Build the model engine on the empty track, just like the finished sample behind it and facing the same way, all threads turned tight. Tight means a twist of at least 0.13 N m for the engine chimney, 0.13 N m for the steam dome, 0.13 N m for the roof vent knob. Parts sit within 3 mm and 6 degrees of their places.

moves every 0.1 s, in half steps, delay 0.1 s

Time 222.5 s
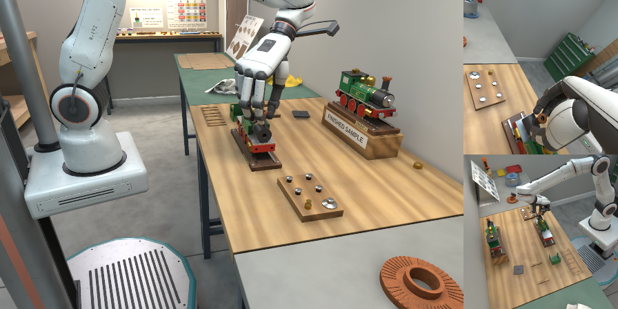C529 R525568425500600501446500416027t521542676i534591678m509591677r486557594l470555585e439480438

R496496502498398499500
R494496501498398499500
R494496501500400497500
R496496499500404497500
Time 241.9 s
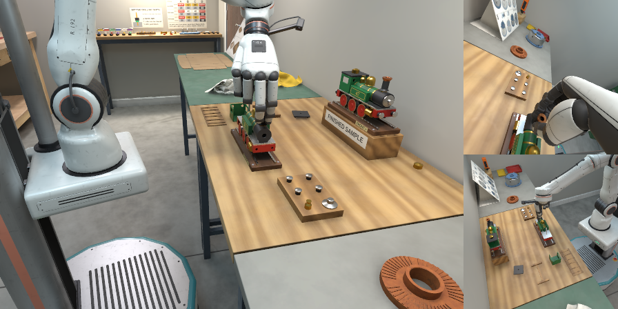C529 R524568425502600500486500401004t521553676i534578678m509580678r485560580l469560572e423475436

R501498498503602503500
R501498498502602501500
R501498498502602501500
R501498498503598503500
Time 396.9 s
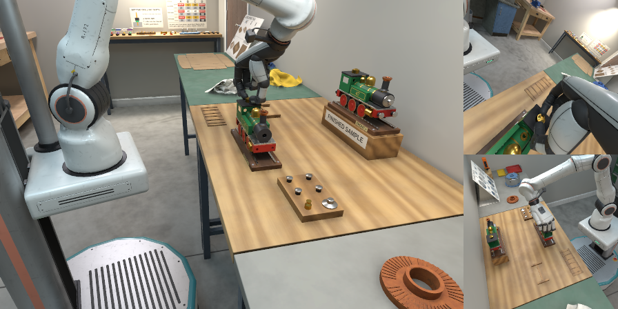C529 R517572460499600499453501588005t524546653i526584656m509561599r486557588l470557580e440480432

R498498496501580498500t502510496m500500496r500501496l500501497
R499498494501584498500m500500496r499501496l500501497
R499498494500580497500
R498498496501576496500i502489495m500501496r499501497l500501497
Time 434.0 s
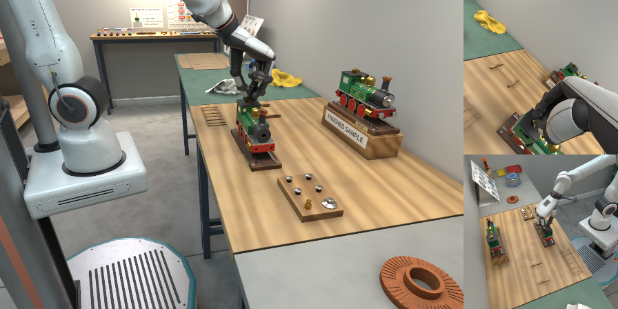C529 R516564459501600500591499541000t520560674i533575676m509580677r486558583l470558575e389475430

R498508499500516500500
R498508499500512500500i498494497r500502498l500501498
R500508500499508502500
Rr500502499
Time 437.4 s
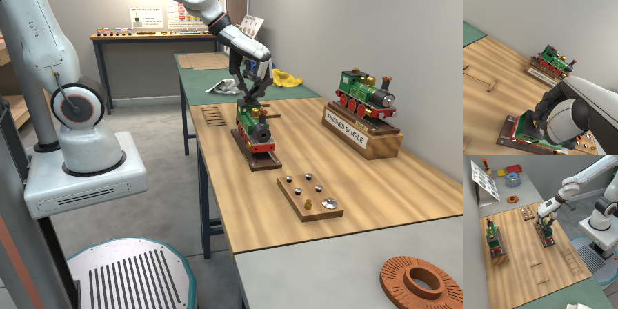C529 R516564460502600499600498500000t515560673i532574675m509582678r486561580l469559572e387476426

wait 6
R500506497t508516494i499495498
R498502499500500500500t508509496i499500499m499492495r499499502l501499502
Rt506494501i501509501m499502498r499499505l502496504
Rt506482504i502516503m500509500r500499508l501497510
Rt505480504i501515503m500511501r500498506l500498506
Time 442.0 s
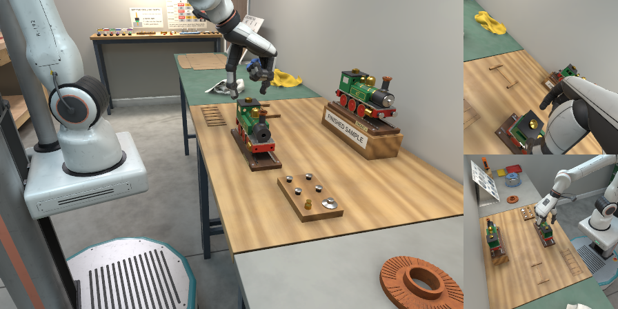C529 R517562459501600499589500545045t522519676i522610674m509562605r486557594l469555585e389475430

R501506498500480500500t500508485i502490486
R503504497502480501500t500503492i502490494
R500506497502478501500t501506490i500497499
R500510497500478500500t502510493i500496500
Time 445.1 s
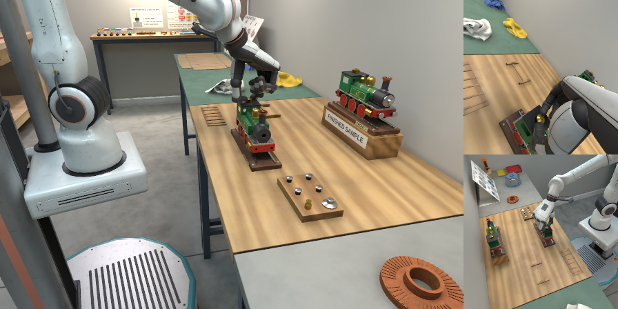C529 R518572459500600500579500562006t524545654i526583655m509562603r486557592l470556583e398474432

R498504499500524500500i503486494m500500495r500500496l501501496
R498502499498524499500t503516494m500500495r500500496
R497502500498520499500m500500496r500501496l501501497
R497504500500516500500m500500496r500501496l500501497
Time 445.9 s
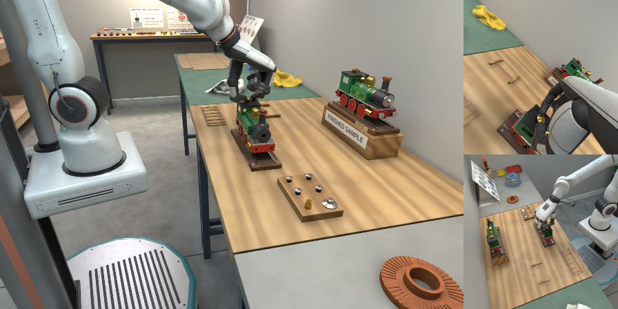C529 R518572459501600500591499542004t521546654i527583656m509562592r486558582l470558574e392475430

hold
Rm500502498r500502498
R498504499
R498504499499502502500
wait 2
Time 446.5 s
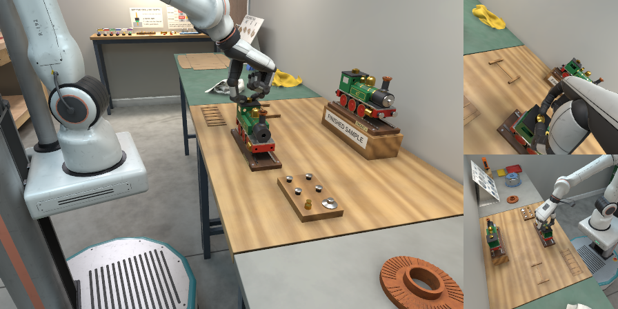C529 R518572459501600500591499542006t522546654i527583656m509564589r486561579l469559573e392475430

R498504499499504502500
R498504499500508500500
R498504499500512500500t507516493i501486493
R498504499499514502500
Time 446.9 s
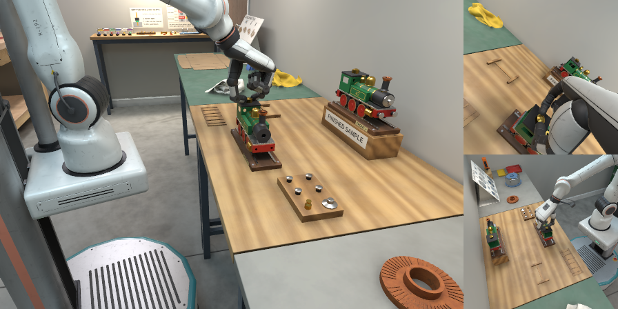C529 R518572459501600500592499539006t522546654i527583656m509564589r486561579l469559573e392475430

R498504499499514502500
R500504500500510500500
R499504502500506500500
hold
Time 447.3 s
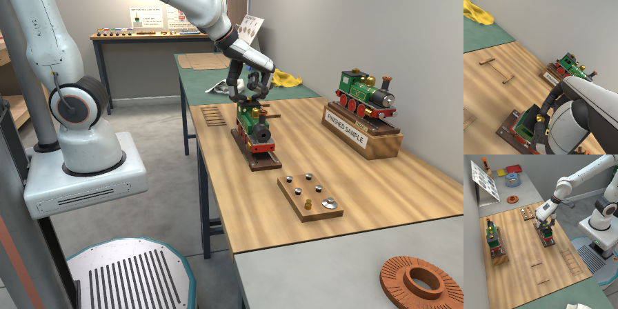C529 R518572458501600500595499531005t523546654i526582655m509564589r486561579l469559573e391475430

hold
R499504502497506500500
R499504502497510500500
R497504500500512500500
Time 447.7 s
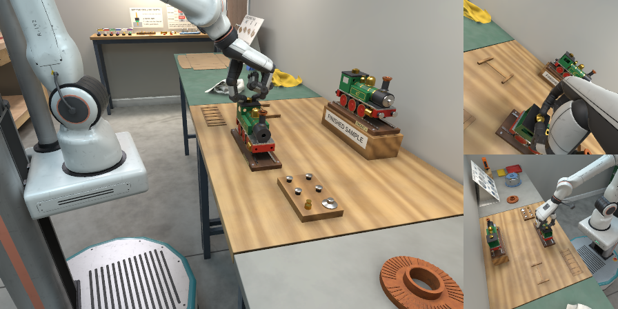C529 R518572458501600499596500528005t523546654i526582655m509564589r486561579l469559573e390475429

R497504500500514500500
R497504500500512500500
R497504500500510500500
hold
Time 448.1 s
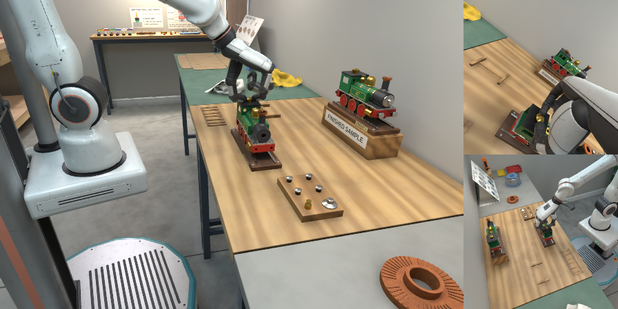C529 R518572458501600500598499520005t523547654i526582655m509564589r486561579l469559573e389475429

hold
R499504502499502502500
hold
hold
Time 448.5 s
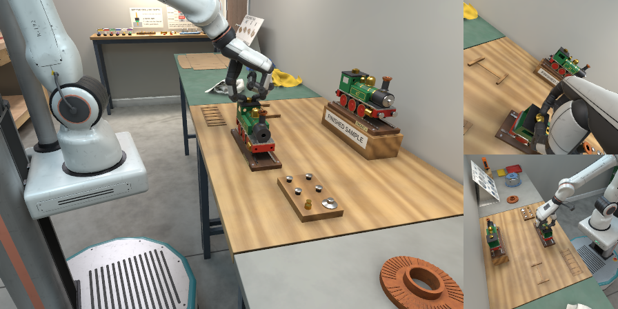C529 R518572458501600500598499519005t523546654i526582655m509564589r486561579l469559573e390475429

R498504499500506500500
R498504499500510500500
R497504500499512502500
R498504499499514502500
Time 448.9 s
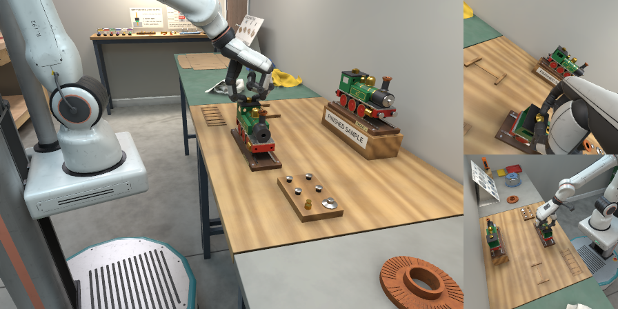C529 R518572458501600500599499515005t523547654i526582655m509564589r486561579l469559573e389475428

R498504499500514500500
R498504499498510499500
R497504500497506500500
hold
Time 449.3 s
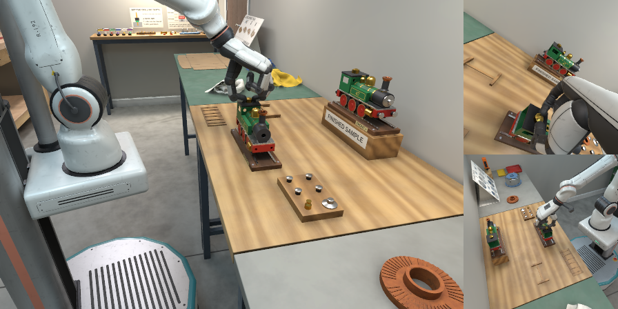C529 R518572457501600500600499508005t524547653i526582655m509564589r486561579l469559573e389475428

R499504502
hold
Rt506515495i502487494
R499504502500504500500
R497504500500508500500
R497504500499512502500
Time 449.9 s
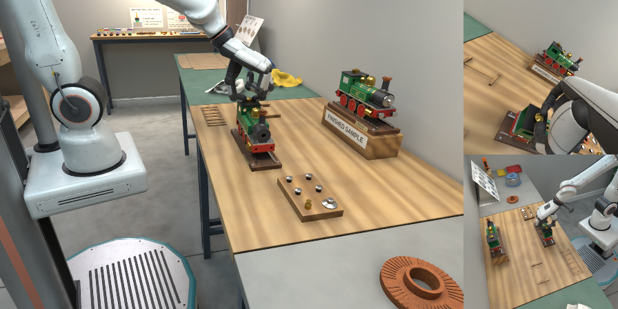C529 R518572457501600499600499506005t524547654i526582655m509564589r486561579l469559573e389475428

R499504502499514502500
R500504500500514500500
R500504500500510500500
R499504502499506502500
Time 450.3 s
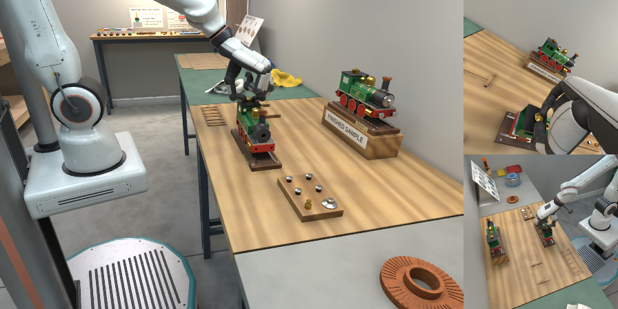C529 R517572457501600500600499496004t524547654i526582655m509564589r486561579l469559573e389475427

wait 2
Rt504511495i502490495
Rt501504499i500497499
Rt500499500i500501500
Rt500499500
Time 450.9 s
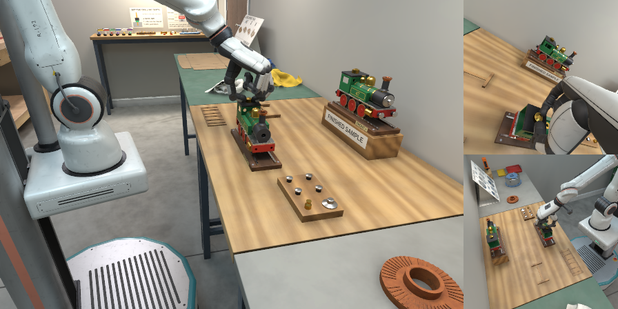C529 R517572457500600500600500495005t524547654i526582655m509564589r486561579l469559573e390475427

Rt501498500i500502500
R500504500
Rt501499500
Rt501499500i500501501
hold
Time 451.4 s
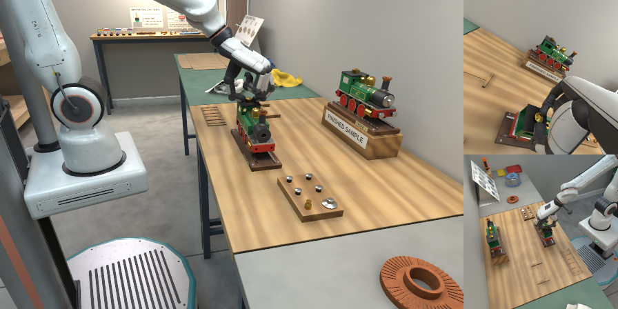C529 R517572457500600500600500495008t524545654i526584655m509564589r486561579l469559573e390475427

R499500502i499502501
R499496502
R500492500
R500490500t500501500m500500501r500500501l500500501
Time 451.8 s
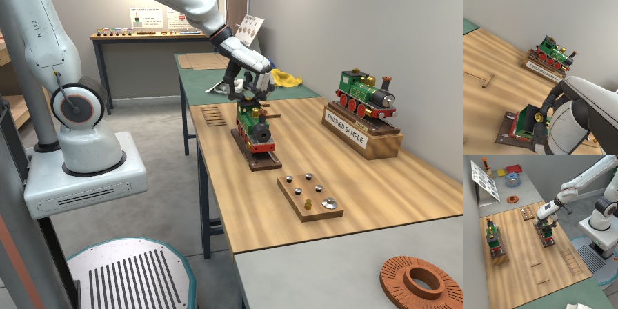C529 R517571457500600499600500494010t525544654i525586656m509564589r486561579l469559573e390475427

R500492500i500502500m500499507r501496504l499500504
Rt500501501i500502501m500499508r501497509l499499505
Rm500500508r500499506l501498505
Rm500500508r499500504l501499503
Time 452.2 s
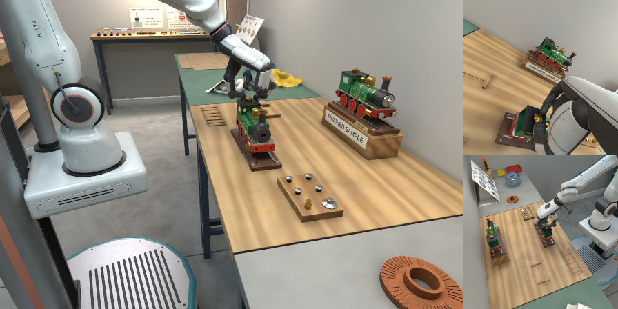C529 R517570457500600499600500495009t525545654i525588656m509563596r487557586l468559577e389475427

Rt499503500i500497500m500499508r499500507l502497507
R500498500501494498500t500502499i500498499r500500506
R500498500501488498500t500507497i501494497m500499500r500500501l501499502
R500498500501486498500t500500499i500499500m500500501r500500501l500500501
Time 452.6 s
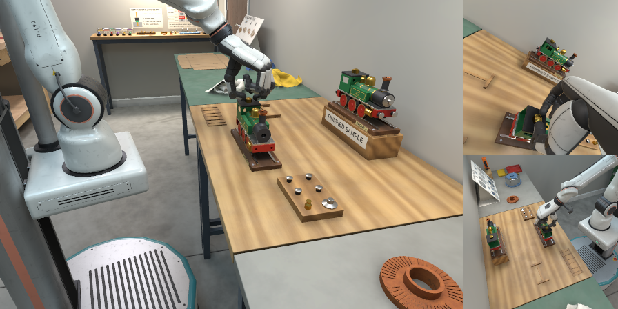C529 R517570457501600500600499498005t524547654i525586656m509562605r486557593l470555584e389475427

R500498500500486497500t500503499i500497499m500500499r500500499l500500499
R500498500500484497500m500500497r500501497l500501497
R500498500501484498500t501504499i501496499m500500496r500500496
R500498500500486500500t501505499i501495499m500500496r500500496l501501496
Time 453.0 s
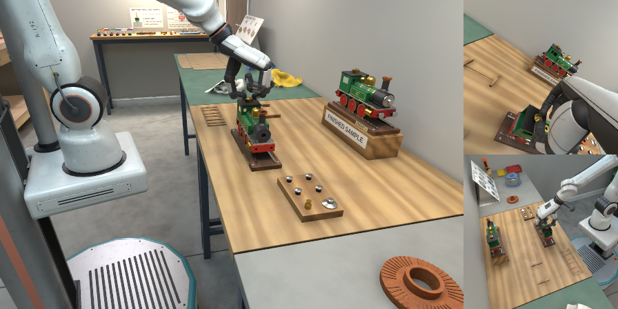C529 R517570457502600500599498511003t525548654i526584656m509562601r486558590l470556581e387476428

R500498500500486500500t500506498i501494498m500500496r500501496l500501497
R499498502501484498500t500507497i501493497m500500496r500501496l500501497
R499498502501484498500t500508497i501492497m500500496r500501496l500501497
R499498502501486498500t500507498i501493497m500500496r499501496l500501497
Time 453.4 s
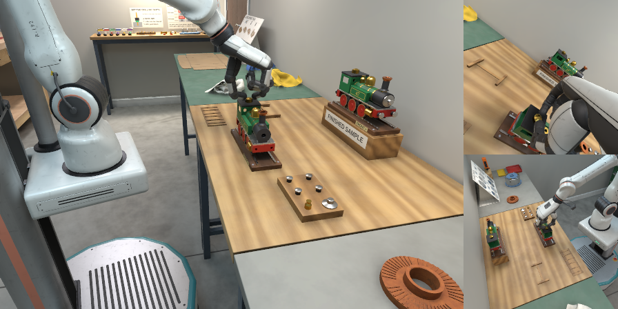C529 R517569458503600500598497521003t525549654i525584657m509562597r486558586l469558577e387476428

R499498502503486500500t500505498i501494497m500500496r499501496l500501497
R499498502501484498500t500504498i501496497m500501496l500501497
R500498500501484498500t500503499i501496498r500502498l501500499
R500498500501486498500t500502499i501497498m500501501r500501501l501499501
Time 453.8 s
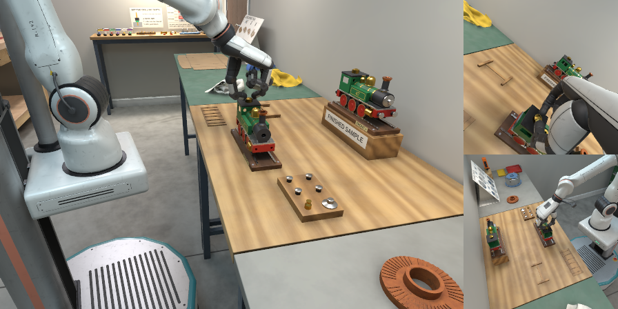C529 R517569458504600501594496534003t525549655i525584657m509563591r486560581l469559573e388476430

R499498502501486498500t500501499m500500504r500500503l501499503
R499498502501484498500i500498499m500499505r500499504l501499504
R499496502501484498500m500499504r500499504l501499503
R500496500500486500500m500500503
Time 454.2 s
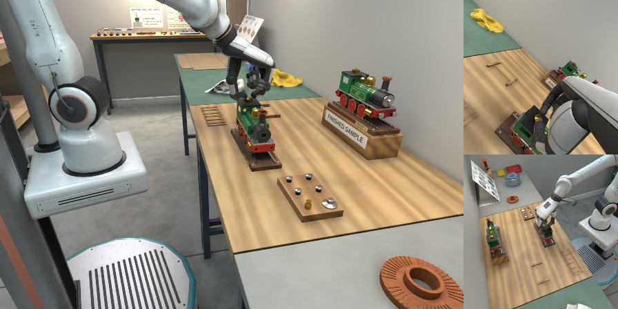C529 R517569458505600502590495543003t524548655i525584657m509562596r486559585l470558577e389475430

R500498500500486500500t500502499
R502500501501486498500t500500501i500501501m499500504r500499503l500499503
R500498500501488498500t500500501
R500498500m500500503r500500503
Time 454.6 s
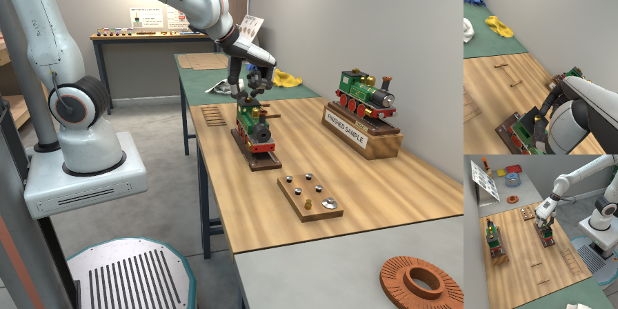C529 R518569459506600502585494553002t525549654i526583657m509562599r486558588l470556580e391475431

Rm500500503r500500503l500500502
Rm500500503r500500503l500500502
Rm500500503r500500503l501500503
R498500499m500500503r500499502
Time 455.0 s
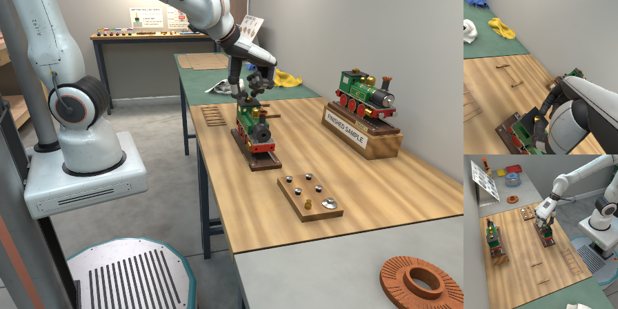C529 R518569459506600502584494554002t525549655i526584657m509561603r486558592l469556583e391475431

R498504499
R498506499
R498508499
R500512500
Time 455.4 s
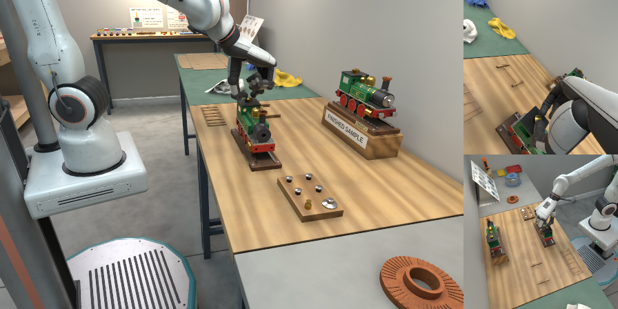C529 R517569459506600502584494554001t525550654i526584657m509561605r486557594l470556584e391475431

R500514500
R500516500i500500499
hold
Rt500499503
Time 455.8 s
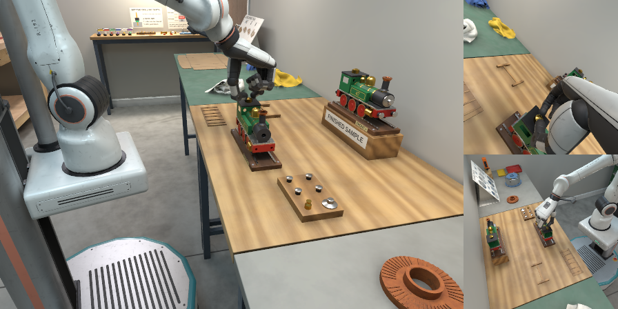C529 R517570458506600503584494554001t525550652i526585657m509561605r486557594l470556584e391475431

Rt500498504
hold
R502512501t499498505i499498499
R500500500
R498486499
R498470499t500497504i500499500
R498456499t500499500
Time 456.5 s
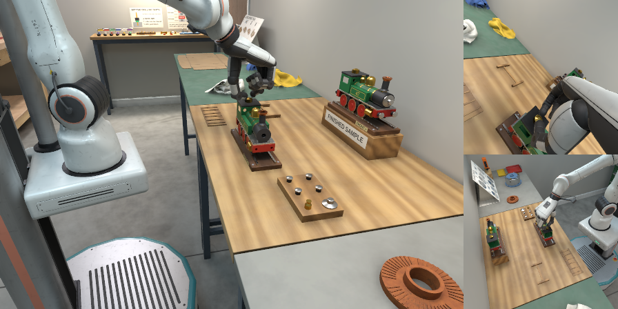C529 R517568458506600502584494554002t524549656i525584656m509561605r486557594l470556584e391475431

R498456499t501501498i500500501
R498468499500498500500t500502497
R500484500
R500496500
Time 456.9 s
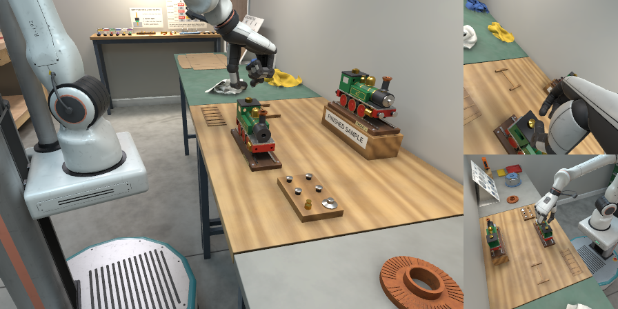C529 R517560458506600502584494554002t524549655i525584657m509561605r486557594l470556584e388476431

hold
R500498500i500500499
hold
R500498500
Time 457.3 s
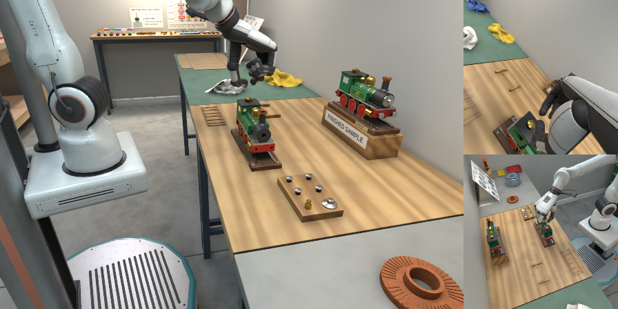C529 R517559458506600502584494555001t524550655i526584656m509561605r486557594l470556584e388476431

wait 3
Rt500496505i499504506m500500505
Rt500481517i498523519m499503525
Rt500461522i501545521m497529556
Rt499447514i507553511m498569562
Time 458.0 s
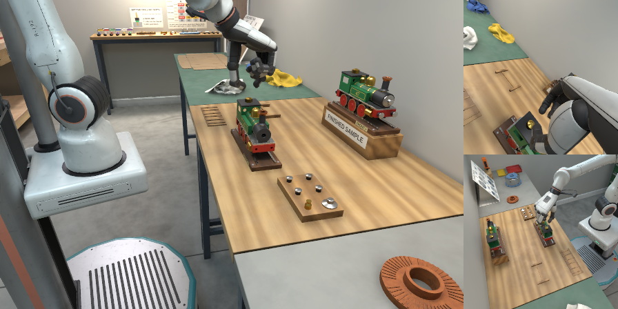C529 R517559458506600502584494555024t524537668i523601672m508562625r486557594l470556584e388476431

Rt499458503i508536500m501579540
Rt498476498i507515498m503546514
Rt498490498i504504499m502523500
hold
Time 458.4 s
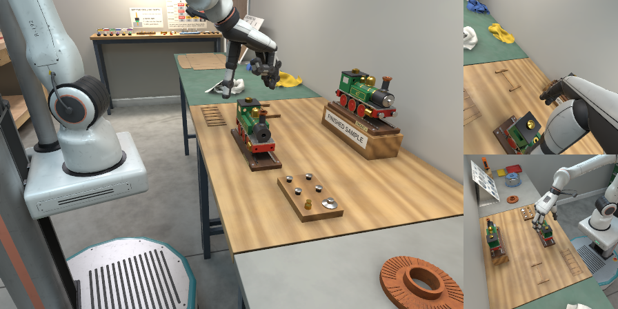C529 R517559458506600502584494555135t522486676i532644678m508641679r486557594l470556584e388476431

hold
R497504500500496500500t500505501i500496501m500498500
R494510501500494500500t500511501i500490501m500491500
R496516502t500515501i500487501m500488500
